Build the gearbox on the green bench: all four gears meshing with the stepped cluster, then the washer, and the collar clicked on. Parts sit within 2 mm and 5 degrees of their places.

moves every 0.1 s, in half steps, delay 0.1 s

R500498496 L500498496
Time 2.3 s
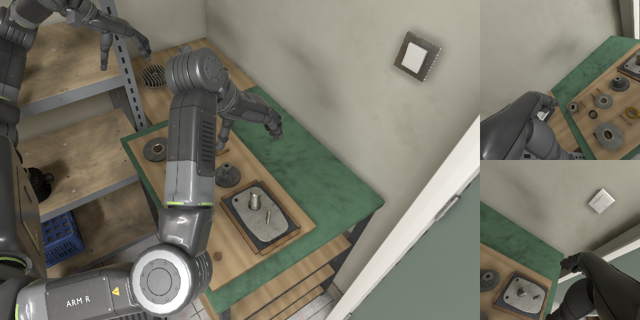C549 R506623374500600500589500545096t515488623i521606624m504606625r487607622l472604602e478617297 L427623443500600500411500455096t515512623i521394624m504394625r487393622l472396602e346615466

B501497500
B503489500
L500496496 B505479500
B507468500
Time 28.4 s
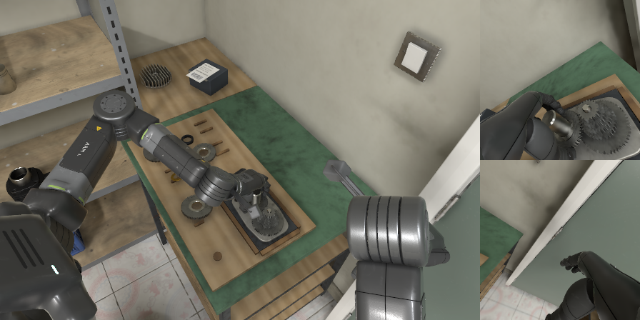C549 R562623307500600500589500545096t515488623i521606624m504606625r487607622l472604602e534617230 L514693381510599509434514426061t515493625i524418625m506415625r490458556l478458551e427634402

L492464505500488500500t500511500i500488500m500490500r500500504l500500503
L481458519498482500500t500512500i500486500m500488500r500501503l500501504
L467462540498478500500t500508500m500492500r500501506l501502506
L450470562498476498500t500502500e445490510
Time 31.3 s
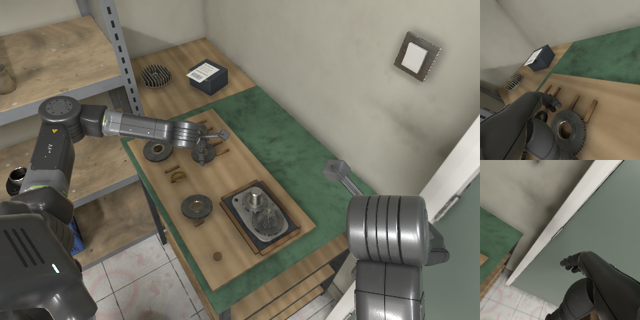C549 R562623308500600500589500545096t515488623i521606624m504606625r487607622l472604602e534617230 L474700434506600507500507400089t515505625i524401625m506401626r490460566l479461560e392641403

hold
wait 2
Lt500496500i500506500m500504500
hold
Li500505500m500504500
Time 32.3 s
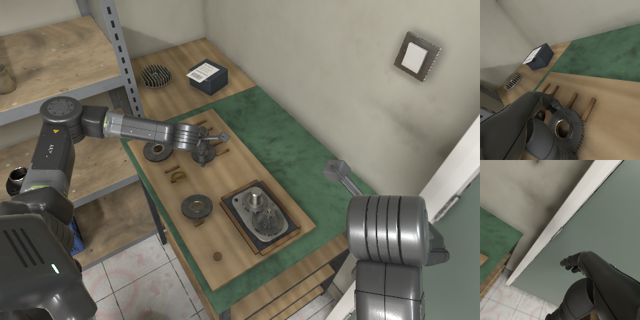C549 R562623308500600500589500545096t515488623i521606624m504606625r487607622l472604602e534617230 L474701434506600507500507400076t515500625i524410625m506408626r490460566l479461560e392641404

Lt500498500i500499500
Lt500494500i500504500m500502499
Lt500483501i499510500m500507499r500500498l500500498
Lt501471499i499515500m500513498r500500497l501500497
L500498498t501469498i499515499m500514498
L500492498t502469497i499516499m500515498r500500497l501500497
L500484498m500514498r499500497
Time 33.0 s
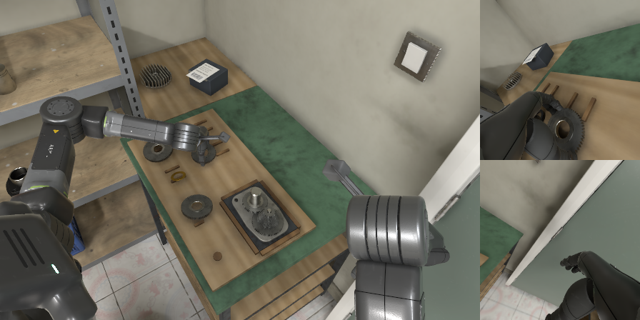C549 R562623308500600500589500545096t515488623i521606624m504606625r487607622l472604602e534617230 L474701434506600507500507400072t515498625i524412625m506411625r491460563l479461557e392641404

L503470492502504502500l500500497
L513456479500510502500r500500497
L527448462500516502500
L538446447498520502500r500499497l500499498
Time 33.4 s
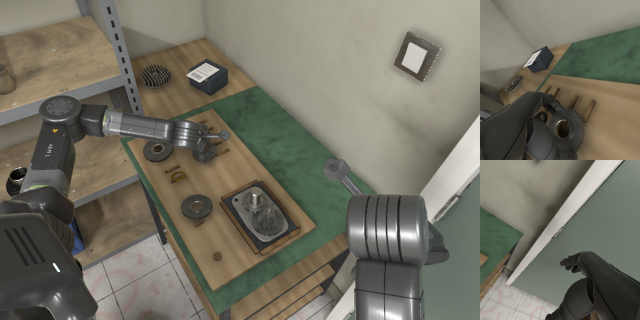C549 R562623308500600500589500545096t515488623i521606624m504606625r487607622l472604602e534617230 L475697432505600507497507400071t515498624i524412625m506411625r490460560l479461554e392640404

L548448436498524502500
L555452428498526502500e540474503
L557454424498526502500r500499499l500499499
L557456424498524502500
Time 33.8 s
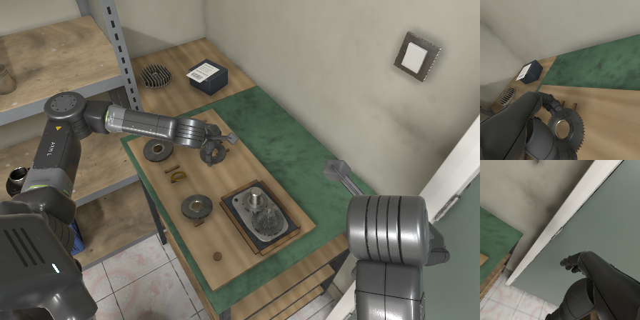C549 R562623308500600500589500545096t515488623i521606624m504606625r487607622l472604602e534617230 L484687420505600505481506402071t515498624i524412625m506411625r490459557l479460552e398637404

L557460422498524502500
L559464424498524502500r499499499l500499499
L559466422496526502500e560474494
L559468422496526504500e563470490
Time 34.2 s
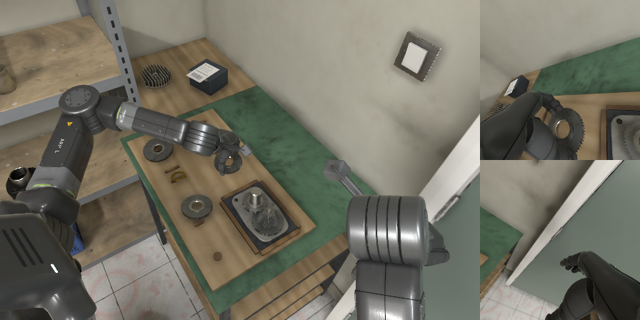C549 R562623308500600500589500545096t515488623i521606624m504606625r487607622l472604602e534617230 L495680407504600503466504406071t515498624i524412625m506411625r490458557l478459552e410632404

L557470422498526502500e567474485
L555478426498524502500e561480486
L546490435498524502500e551486486
L538498447498524502500
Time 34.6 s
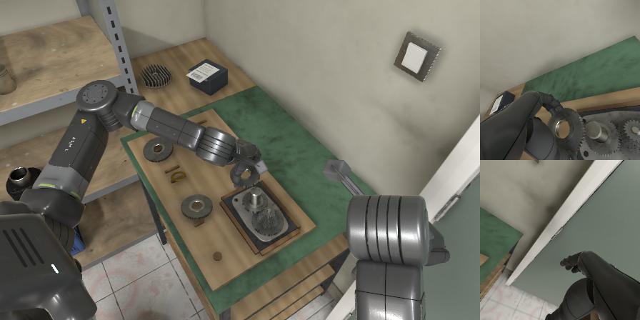C549 R562623308500600500589500545096t515488623i521606624m504606625r487607622l472604602e534617230 L509675389501600500448501415071t515497624i524412625m506411625r490458556l478459551e422627402

L526506464498522502500
L515510479498520500500
L503510490498514500500
hold
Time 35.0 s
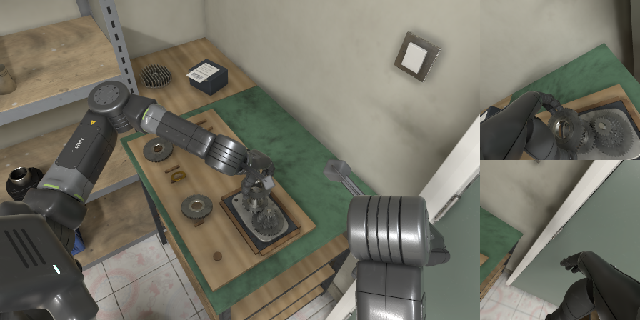C549 R562623308500600500589500545096t515488623i521606624m504606625r487607622l472604602e534617230 L515676382500600499436499423071t515497624i524412625m506411625r490458556l478459551e428627400

hold
hold
L500498498
L500502498
L500504498
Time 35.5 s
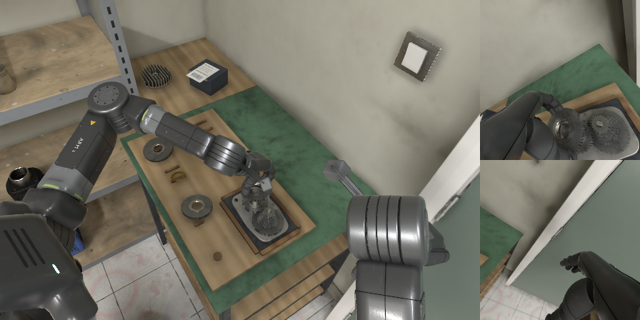C549 R562623308500600500589500545096t515488623i521606624m504606625r487607622l472604602e534617230 L515677381500600498433499426071t515497624i524412625m506411625r490458556l478459551e428627401

L500506498
L498506498
L498508498
L498510498
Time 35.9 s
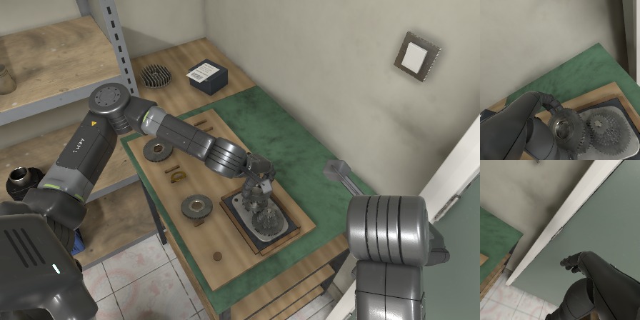C549 R562623308500600500589500545096t515488623i521606624m504606625r487607622l472604602e534617230 L515679381500600498433499426071t515497624i524412625m506411625r490458556l478459551e428628401

L498512498
L500518498
L500522498
L500526496
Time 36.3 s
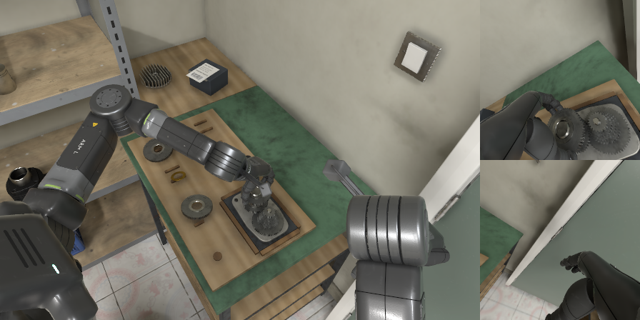C549 R562623308500600500589500545096t515488623i521606624m504606625r487607622l472604602e534617230 L515683381500600499433499426071t515498624i524412625m506411625r490458556l478459551e428630401

L500524498
L500522498
L498518498
L500510496
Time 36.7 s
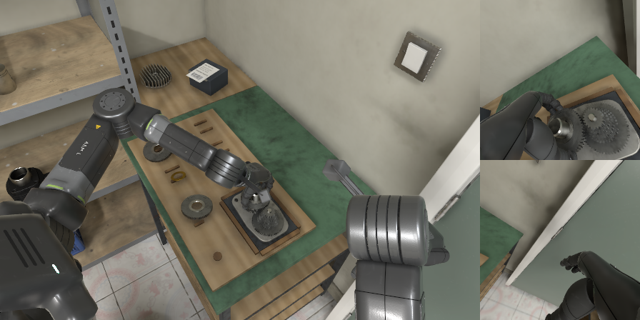C549 R562623308500600500589500545096t515488623i521606624m504606625r487607622l472604602e534617230 L515689381500600498433499426071t515498624i524412625m506411625r490458556l478459551e428633401

L500506498
hold
hold
Le504494498
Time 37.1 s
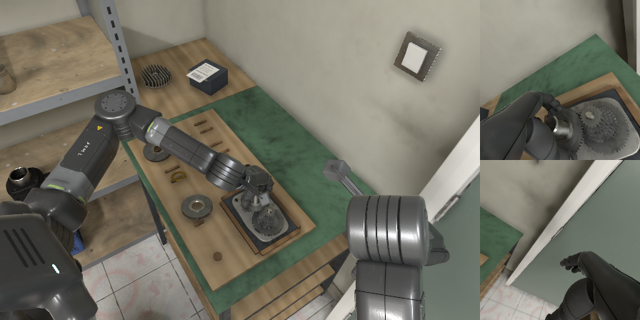C549 R562623308500600500589500545096t515488623i521606624m504606625r487607622l472604602e534617230 L515691381500600498433499426071t515498624i524412625m506411625r490458556l478459551e428634401

hold
L498496498502500500500
hold
hold
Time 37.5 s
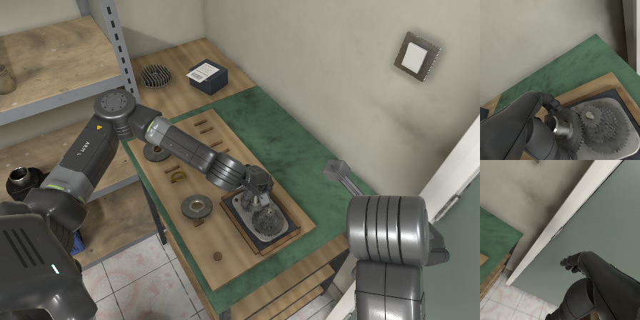C549 R562623308500600500589500545096t515488623i521606624m504606625r487607622l472604602e534617230 L515691381500600499433499426071t515498624i524412625m506411625r490458556l478459551e429633401

L500500498t501485500i499508500m500507499
Lt499500500i500501500m500501500
Lt500501500i500499500m500499500
L498498496t500501500i500498500m500498500
L498496496t500501500i500498500m500498500
L498492498t500502500i500497500m500497500
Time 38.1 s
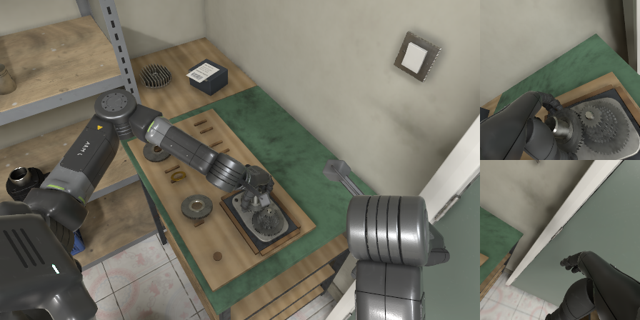C549 R562623308500600500589500545096t515488623i521606624m504606625r487607622l472604602e534617230 L515691381500600499433499426076t515500624i524410625m506410625r490458556l478459551e429633401

L498478498t500507500i500491500m500491500r500500503l500501503
L498462498t500509499i500491500m500488500r500501504
L492444499498502500500r501503504l501502506
L482436499498506500500t500503500i500496500r500501505
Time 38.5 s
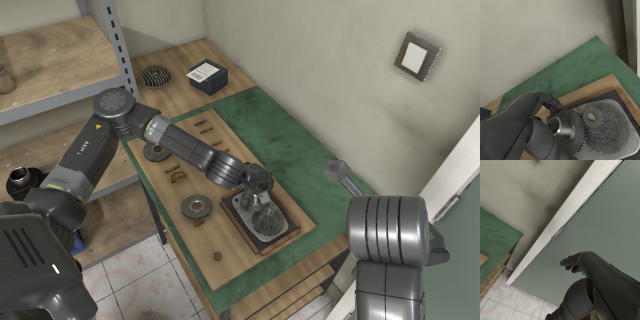C549 R562623308500600500589500545096t515488623i521606624m504606625r487607622l472604602e534617230 L515687381500600499433499426091t515507624i524401625m506401625r490458558l478459553e428632401

L454440499496510500500r500500504l500500503e450480508
L426456501496512500500r500499503l500500502
L408482502496510500500r500500502l500500502
L406506503496510500500m501500500r500500502
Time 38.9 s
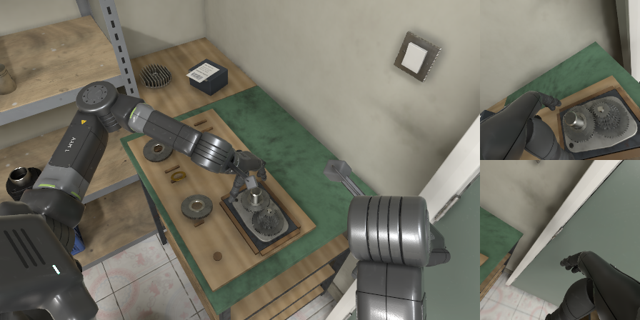C549 R562623307500600500589500545096t515488623i521606624m504606625r487607622l472604602e534617230 L506676381500600497428498430096t515510624i524397625m506396625r490459563l478460558e418628403

L408522502496512500500r500500502l501500501
L410534502494512500500
L416542500494512500500
L424548499496512500500
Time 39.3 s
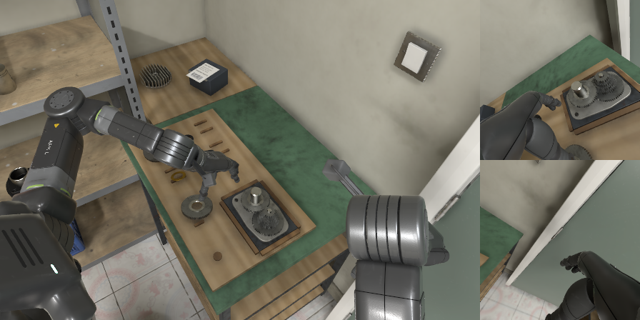C549 R562623308500600500589500545096t515488623i521606624m504606625r487607622l472604602e534617230 L487680382500600494423496436096t515510624i524397625m507396625r490459566l479461559e396635404

L442546500496512500500
L460542501496512500500
L478534500496510500500
L488524499498508500500
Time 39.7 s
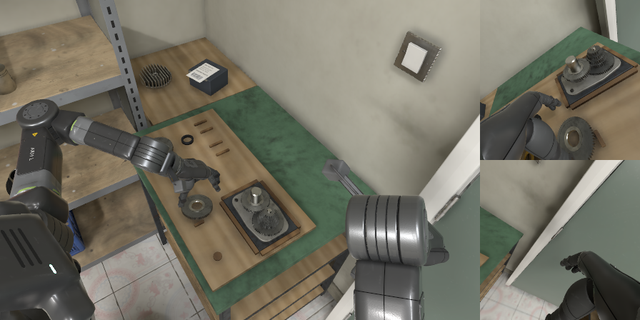C549 R561622308500600500589500545096t515488623i521606624m504606625r487607622l472604602e534617230 L475689382499600491418494442096t515510624i524397625m507396625r490459566l479461559e380642400

L496512498
hold
hold
hold
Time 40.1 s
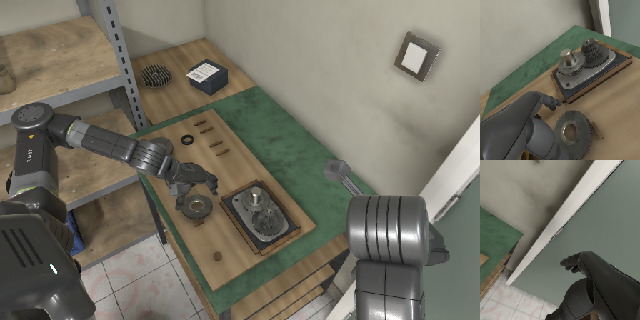C549 R562623308500600500589500545096t515488623i521606624m504606625r487607622l472604602e534617230 L473694382499599490416494447096t515510624i524397625m507396625r490459566l479461559e377643399

L498510496
L498522494498500502500
L498528494
L500524496
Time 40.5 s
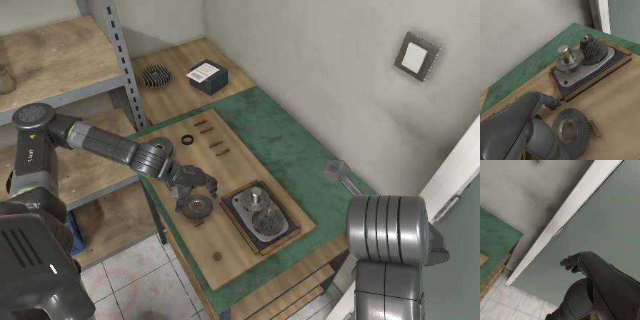C549 R562623308500600500589500545096t515488623i521606624m504606625r487607622l472604602e534617230 L473697382498599489416492447096t515510624i524397625m507396625r490459566l479461559e377643399

L500518496
L500510496
hold
hold
